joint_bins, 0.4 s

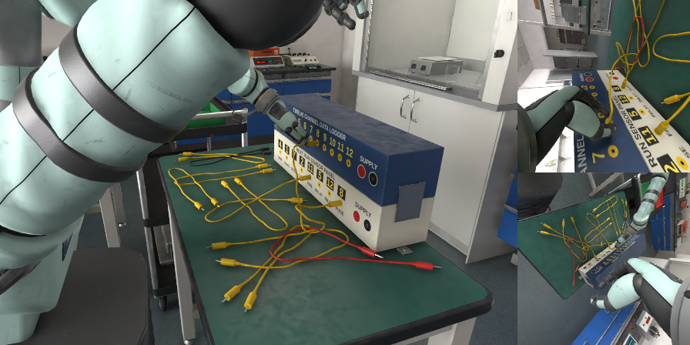R joints 136 54 -68 77 153 -122 -1, 500 -98 452, 46 -39 -80, 0 90 -44, 8, tips 13 25 105, 13 54 105, 6 37 63. L joints 115 91 -110 109 126 -22 -64, 586 270 160, 64 7 -77, -17 98 -5, 8, tips 12 -24 104, 13 -54 105, 6 -37 62. Torso joints 177. Base. Camera 255 -554 458, 24 89 -39, 97 -26 -1

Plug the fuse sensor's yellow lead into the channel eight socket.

128 128 128 128 128 128 128 24 128 128 128 128 128 128 128 128 128 127 128 128 128 128 129 126 12 128 124 128 128 132 128 128 128 128 128 128 128 128
